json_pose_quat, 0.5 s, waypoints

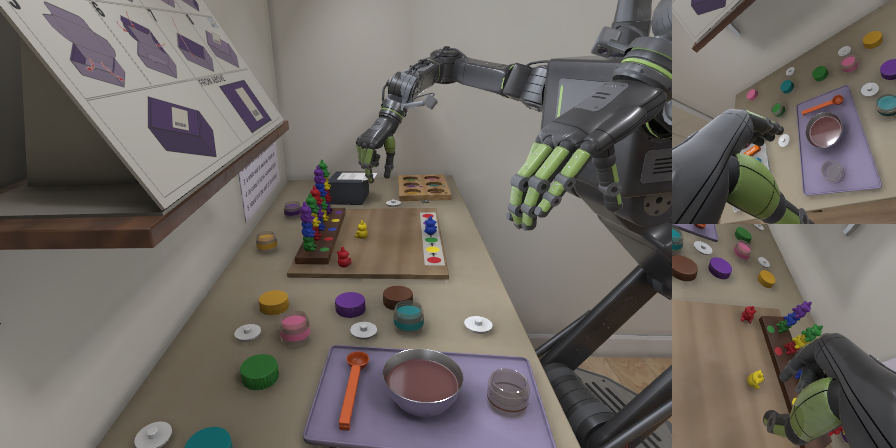R 468 -204 157, 0 1 -100, 87 49 1, 22, tips 15 21 125, 15 73 125, 6 44 74, -10 41 66, -22 39 59. L 397 399 273, 0 0 -100, -100 0 0, 96, tips 15 12 123, 21 -106 124, 4 -106 125, -13 -107 122, -28 -104 102. Base. Camera 714 834 458, -12 -92 -37, -99 15 -6
{"right": {"position": [0.468, -0.204, 0.157], "rotation": [0.001, -0.503, -0.864, -0.004], "gripper": 0.022, "thumb": [0.015, 0.021, 0.125], "index": [0.015, 0.073, 0.125], "middle": [0.006, 0.044, 0.074], "ring": [-0.010, 0.041, 0.066], "little": [-0.022, 0.039, 0.059]}, "left": {"position": [0.397, 0.399, 0.273], "rotation": [0.001, 0.707, -0.707, 0.000], "gripper": 0.096, "thumb": [0.015, 0.012, 0.123], "index": [0.021, -0.106, 0.124], "middle": [0.004, -0.106, 0.125], "ring": [-0.013, -0.107, 0.122], "little": [-0.028, -0.104, 0.102]}, "base": [0.000, 0.000, 0.000]}

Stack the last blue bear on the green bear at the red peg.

{"right": {"position": [0.400, -0.170, 0.115], "rotation": [0.001, -0.156, -0.988, -0.003], "index": [0.015, 0.073, 0.126], "little": [-0.021, 0.039, 0.059]}, "left": {"position": [0.397, 0.400, 0.273]}}
